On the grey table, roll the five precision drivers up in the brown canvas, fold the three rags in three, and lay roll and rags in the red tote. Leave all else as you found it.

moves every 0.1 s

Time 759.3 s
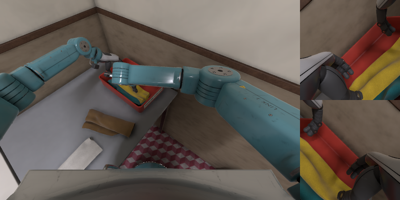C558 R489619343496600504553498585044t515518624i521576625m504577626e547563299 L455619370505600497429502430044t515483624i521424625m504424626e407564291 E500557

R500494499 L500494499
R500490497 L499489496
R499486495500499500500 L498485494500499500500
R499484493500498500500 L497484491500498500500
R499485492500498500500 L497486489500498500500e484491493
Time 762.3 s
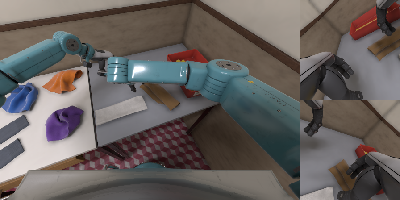C558 R488608337496600504547498588044t515518624i521576625m504577626e552560302 L453608361505600498434502425044t515483624i521424625m504424626e397559288 E500557

B482500541
B487500530
B493500517
hold
hold
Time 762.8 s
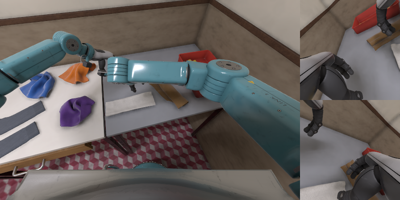C558 R488608337496600504547498588044t515518624i521576625m504577626e550560301 L453608361505600498434502425044t515483624i521424625m504424626e395559284 E500557

R501501501500499500500 L500501499500498500500 B500500500
R502500499500497500500 L499500495500496500500
R504500498500494500500 L498500490500493500500
R506502499500491500500 L498502487500491500500
R507503500500490500500 L498504485500489500500
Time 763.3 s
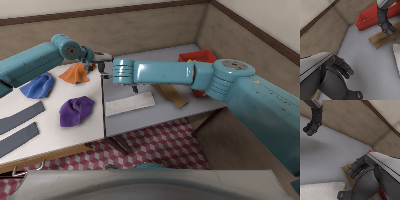C558 R490609336496600504538498592044t515518624i521576625m504577626e554560301 L452609357505600499443502418044t515483624i521424625m504424626e392559281 E500557

R506504499500490500500m500499500 L498504484500488500500
R505504499500490499500 L498504483500488500500
R506505499500490499500 L499506483500488500500
R506506499500491500500 L500507483500488500500
R505507499499491500500i500499500 L499507483500487501500t500499500i500501500
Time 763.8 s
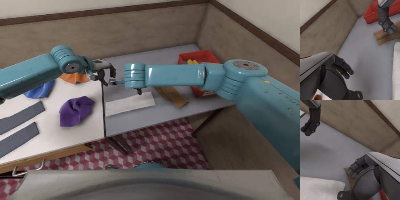C558 R493612336496600503521497598044t515517624i521576625m504576626e562561302 L451612348505600501463502407044t515483624i521424625m504424626e387560275 E500557

R505508499499490500500 L500507483500487501500
R505508499500490500500 L500508483500487500500
R505508500500491499500 L500508483500488500500
R504508500500491499500e511498500 L501508482500488500500
R503509499500490500500e511498500 L501509482500487500500
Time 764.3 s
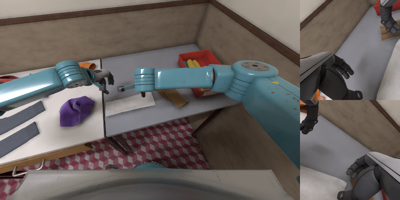C558 R495615335497600502505498600043t515517624i521575625m504576626e569561302 L451615339504600502484503401043t515482624i521424625m504424626e386564271 E500557

R503509499500490500500t500501500 L502510482500487501500m500501500
R503511499500491500500 L503511482500488501500
R503513499500491500500 L503512482500488500500e504508499
R502514499500490500500 L502514482500488500500
R502515499500490500500 L502515483500488500500
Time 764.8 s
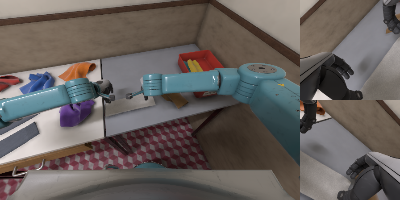C558 R497622335497600502485498599043t515518624i521575625m504576626e574562301 L452622329503600503509503400043t515482624i521424625m504425626e387569269 E500557

R502516499500490500500 L504516482499488500500
R501515498500491500500 L504515484499489501500
R501511499500493500500 L503512488500492501500
R501507499500496500500 L502508492500495500500
R500504500500498500500
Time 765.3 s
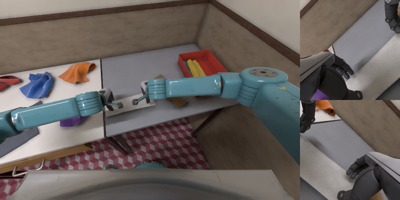C558 R497628334497600501473498596043t515518624i521575625m504576626e577565299 L454628322502600503524503403043t515482624i521424625m504425626e391576269 E500557

L500501499
hold
hold
R500502500 L500503500
R500505500 L500505500
R500508500 L500508499
